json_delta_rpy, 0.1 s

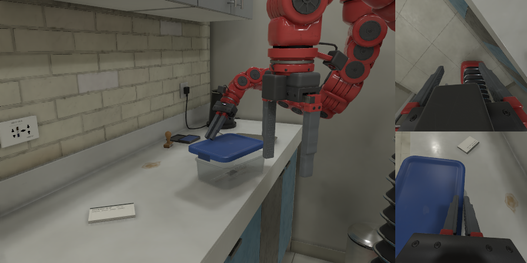R 537 -400 156, 61 30 -73, 49 -87 5, 11. L 647 227 290, 0 0 -100, 10 -99 0, 80. Camera 933 641 463, -31 -92 -25, -95 32 -1

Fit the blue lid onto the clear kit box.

{"right": {"position": {"x": -8.1, "y": -6.6, "z": 0.2}, "rotation": {"roll": -0.1, "pitch": -0.1, "yaw": -0.6}, "grip": 0.00}, "left": {"position": {"x": -0.4, "y": 0.0, "z": 0.1}}}
